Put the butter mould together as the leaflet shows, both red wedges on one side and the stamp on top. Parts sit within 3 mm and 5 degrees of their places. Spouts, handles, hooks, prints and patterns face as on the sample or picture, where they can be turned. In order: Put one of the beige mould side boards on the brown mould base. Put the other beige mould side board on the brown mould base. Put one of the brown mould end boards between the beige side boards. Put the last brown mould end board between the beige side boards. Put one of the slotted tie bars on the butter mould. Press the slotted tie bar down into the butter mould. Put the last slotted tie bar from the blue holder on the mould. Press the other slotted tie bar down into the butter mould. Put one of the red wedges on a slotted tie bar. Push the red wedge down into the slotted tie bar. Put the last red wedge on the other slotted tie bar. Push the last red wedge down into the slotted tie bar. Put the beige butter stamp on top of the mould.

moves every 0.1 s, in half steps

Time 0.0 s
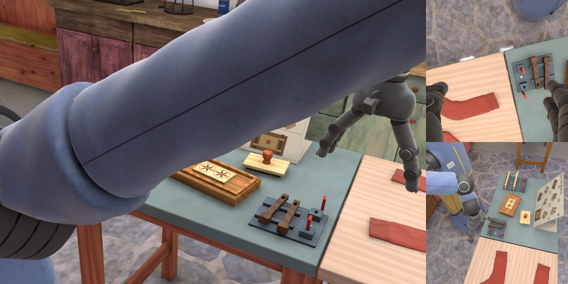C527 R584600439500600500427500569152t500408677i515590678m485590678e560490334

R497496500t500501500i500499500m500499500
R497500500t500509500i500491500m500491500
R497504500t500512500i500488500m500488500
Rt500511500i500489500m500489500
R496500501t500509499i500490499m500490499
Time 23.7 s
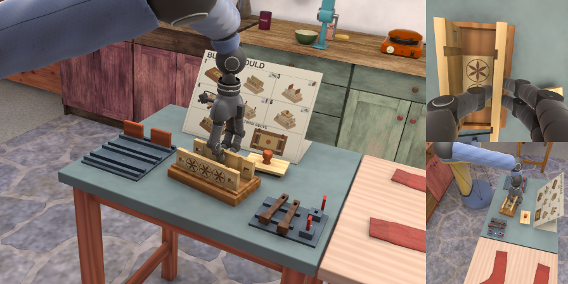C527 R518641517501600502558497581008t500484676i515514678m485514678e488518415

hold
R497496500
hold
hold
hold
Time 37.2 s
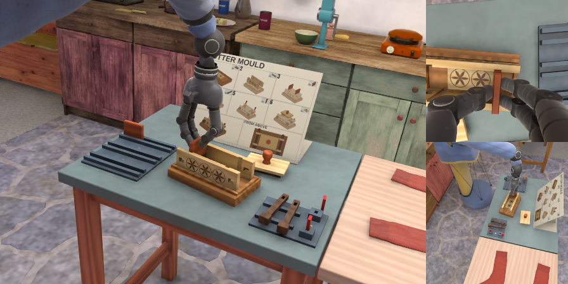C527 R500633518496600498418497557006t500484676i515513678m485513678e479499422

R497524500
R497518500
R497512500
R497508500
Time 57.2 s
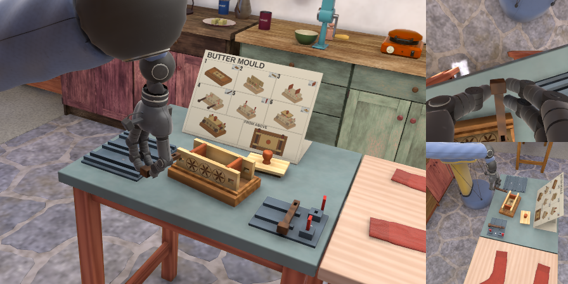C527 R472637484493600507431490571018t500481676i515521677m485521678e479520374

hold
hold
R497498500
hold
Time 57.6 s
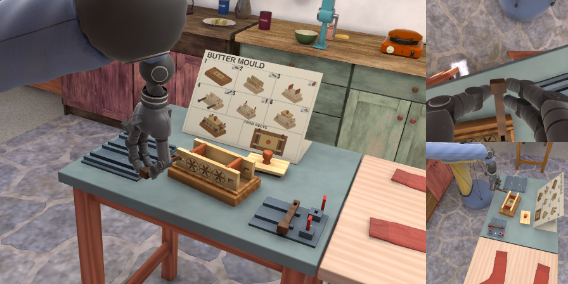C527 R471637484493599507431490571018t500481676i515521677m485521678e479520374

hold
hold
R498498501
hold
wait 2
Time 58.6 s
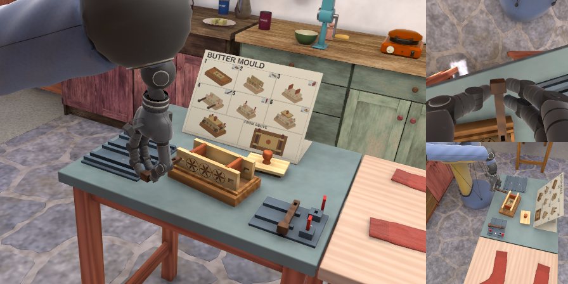C527 R472640485493599507430490570018t500481676i515521677m485521678e480522375

R505514506
R505510511502498499500t500512495i500490497m500489496
R506506515
R509500516
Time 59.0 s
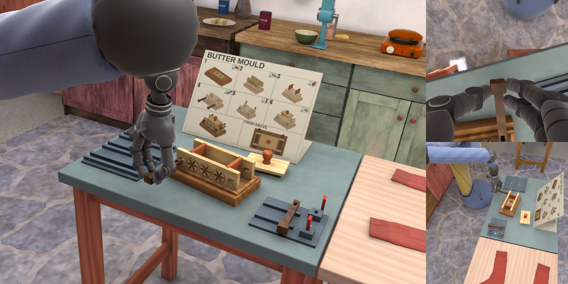C527 R474643488493599508429490569018t500481676i515521678m485521678e482525377

R509496516
R507496513
R503498508
hold
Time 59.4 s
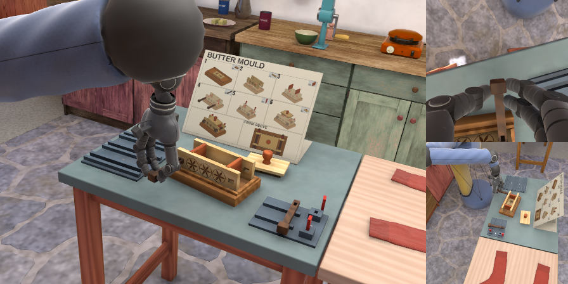C527 R476643490493599508429490569018t500481676i515521678m485521678e484528379

hold
hold
R503496508
R510496517e507506517
R517496527500498500500e508494531
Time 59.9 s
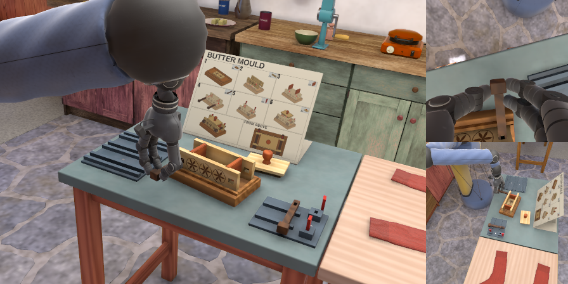C527 R477643493493599508429490569018t500481676i515521678m485521678e485528381

R521496532e505480541
R523496535e506484543
R522496534500500500500e510502535
R520496528
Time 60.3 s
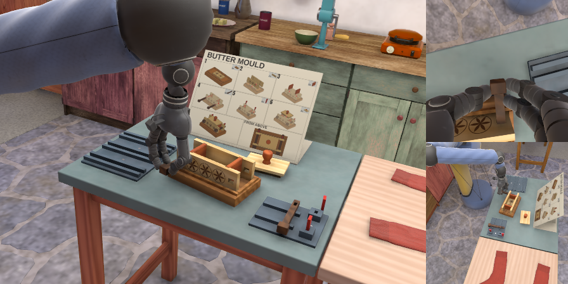C527 R482643500493600507428490569018t500481676i515521678m485521678e486525389

R515498524
R511496519
R508496514
R505496511
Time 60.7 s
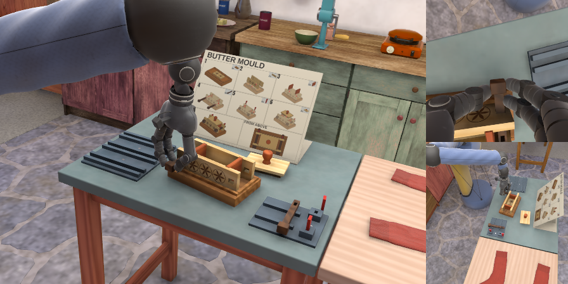C527 R485643504493599507428490569018t500481676i515521678m485521678e488526393

R502496506
R500496503
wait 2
Rt500509497i500492498m500492497
Rt500503499i500497499m500497499
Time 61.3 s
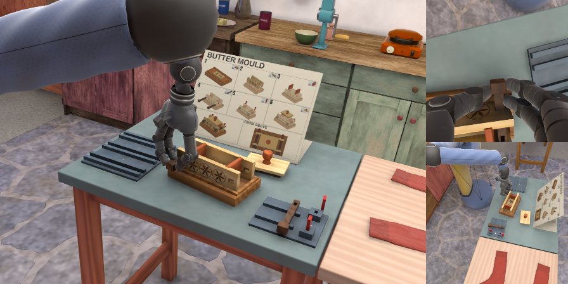C527 R486643505493599507428490569018t500481676i515521678m485521678e488526394

Rt500499500i500501500m500501500
Rt500498500i500502500m500502500
Rt500497500i500503500m500503500
Rt500496500i500504500m500504500
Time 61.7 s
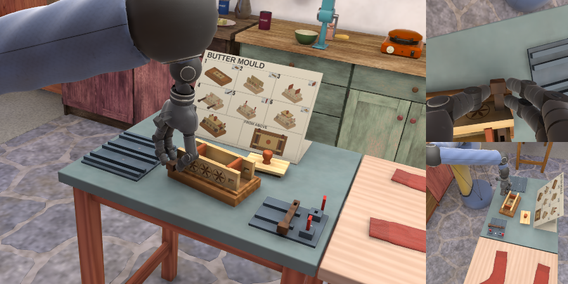C527 R486643505493599507428490569022t500478676i515523678m485523678e488526394

Rt500493500i500506500m500505500
Ri500504500
Rt500496500
hold
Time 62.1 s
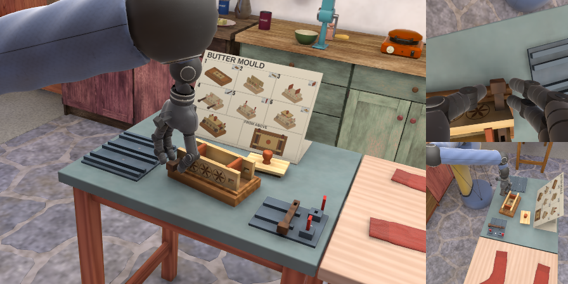C527 R486643505493599507428490569035t500471676i515528678m485528678e488526394

Rt500499500m500501500
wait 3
R498498497
R491498491
R484496482
R475496469
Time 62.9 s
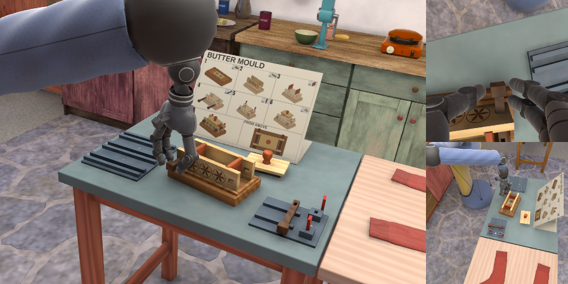C527 R484643503493599507428490569036t500471676i515528678m485529678e488526392

R472498458
R488500457
R511502465
R523504488
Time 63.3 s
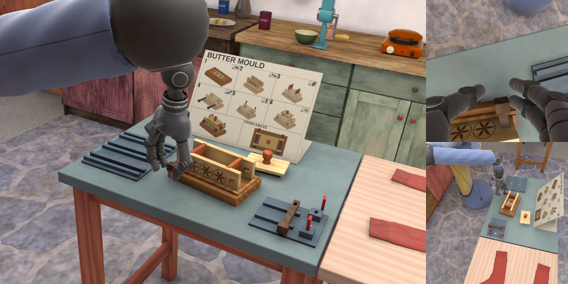C527 R483643495493599508428490569037t500471676i515528678m485531679e485525384

R526504509m500497499
R521500519
R514498519m500496499
R508496514m500496499
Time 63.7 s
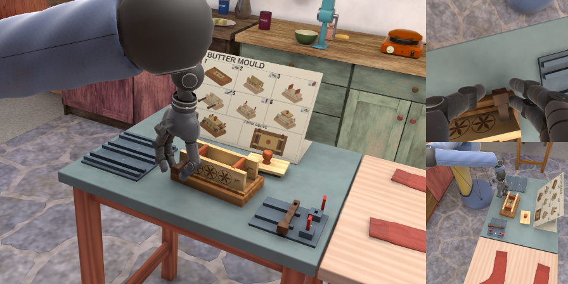C527 R487644497493599507428490569036t500470676i515528678m485530678e487528387

R503494508
R500494503m500500501
Rm500501500
hold
hold
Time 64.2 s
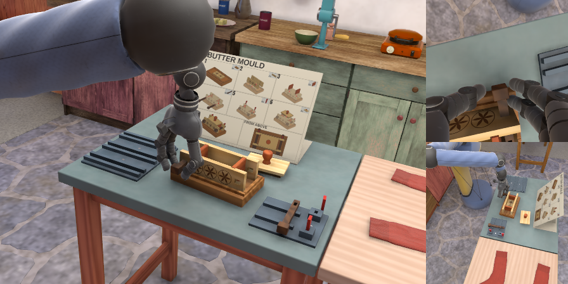C527 R488644499493599507428490569035t500470676i515528678m485528678e487528388

R490498500500494500500
R482498498500486500500
R475496486499484498500
R475496472500484500500
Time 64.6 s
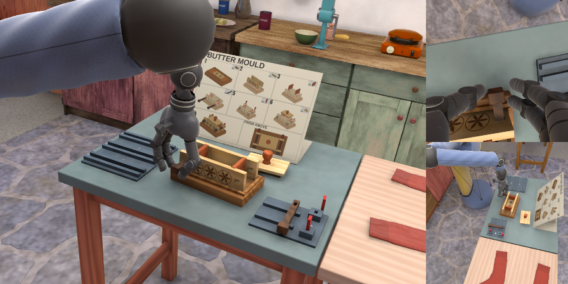C527 R486644498493600506423490563035t500470676i515528678m485528678e487527388

R479496464500484500500
R485496462500484500500
R503496466500486500500
R519496474500486500500
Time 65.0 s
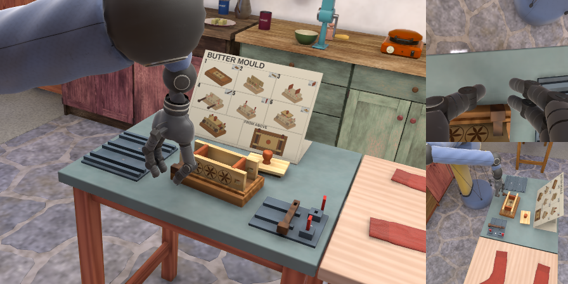C527 R483644491492600506416490554036t500470676i515528678m485528678e484523383

R527498486
R527498500500496500500
R526498516
R521496529
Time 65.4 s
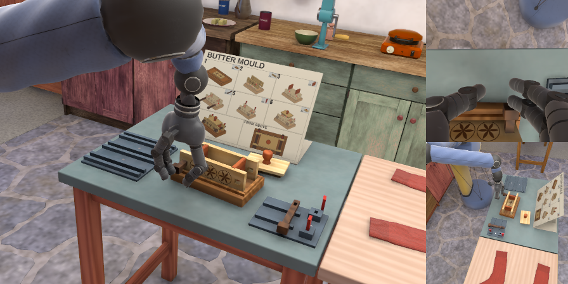C527 R489644490492600505414490550036t500470676i515528678m485528678e484523383

R515496528
R511496522
R506496515
R503496510
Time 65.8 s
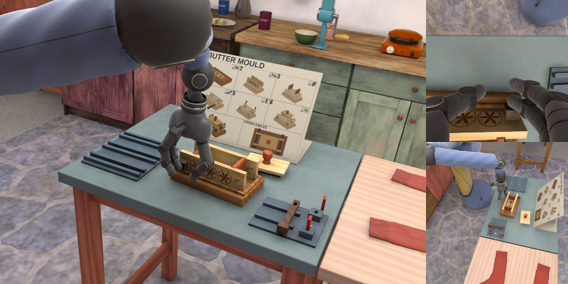C527 R493644495492600505414490550036t500470676i515528678m485528678e486526388

hold
hold
hold
R499484498t500504500i500495500m500496500
R502468496
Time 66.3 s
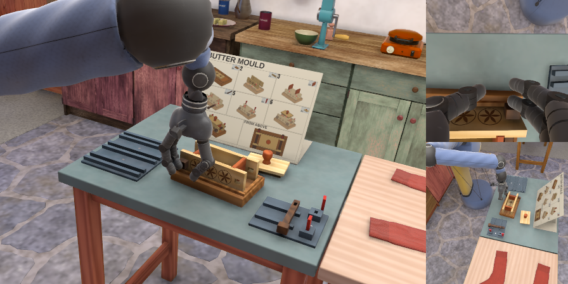C527 R493643496492600505414490550034t500471676i515528678m485528678e486525388

R513448488499498498500
R528438475i500499500m500499500
R554450456499498498500t500506499i500495499m500495499
R576474438499496498500t500501500i500499500m500499500
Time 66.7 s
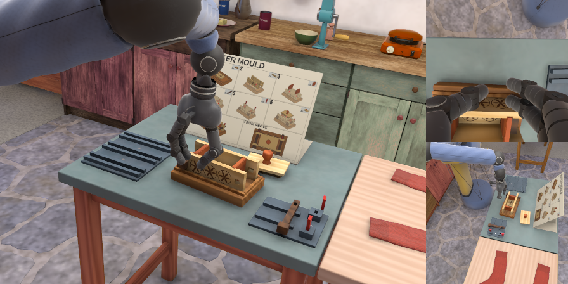C527 R500633491493600505413491549026t500475676i515524678m485525677e482518384

R588492434t500504499i500496499m500497499
R595498437499496498500t500498501i500502501m500501501
R598500444t500498501
R601500452499496496500
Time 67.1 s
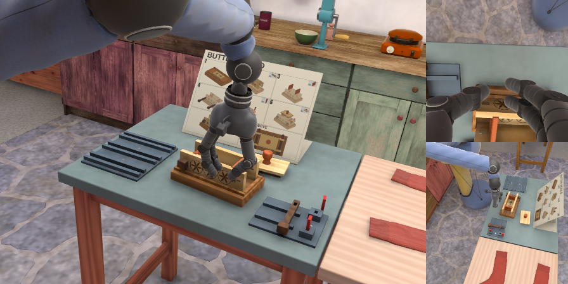C527 R520632478492600504412491547024t500476676i515523678m485524678e479515380

R601500459499496496500i500501500e506496523
R605500464499496496500
R608500472498496497500
R605502478
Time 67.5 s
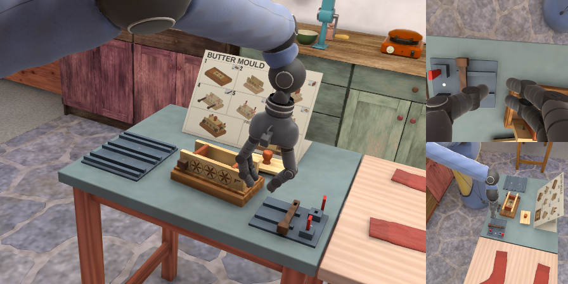C527 R543633470493600504410492544026t500475677i515523678m485524678e481514385

R588510486498498494500
R568518488498498494500
R540520494
R518520497
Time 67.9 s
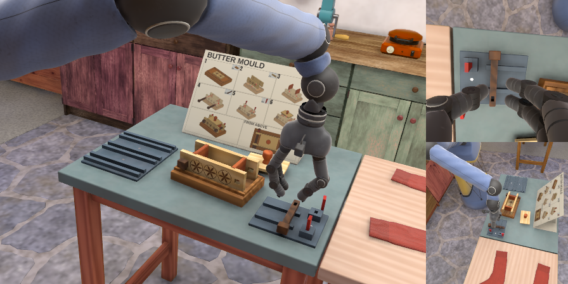C527 R558637468495600502410494543026t500475677i515523678m485524678e484517393

R503510500
hold
hold
hold
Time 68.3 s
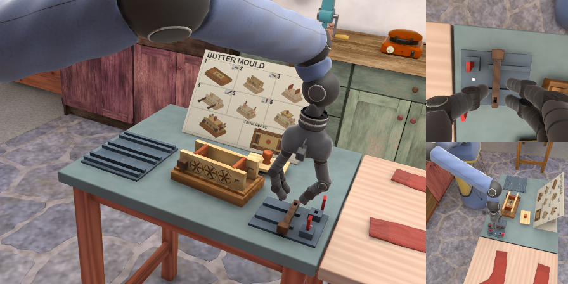C527 R559638468495600502410495543026t500475677i515523678m485524678e485518393

R497508500
R497518500500498500500
R498532497
R496540498
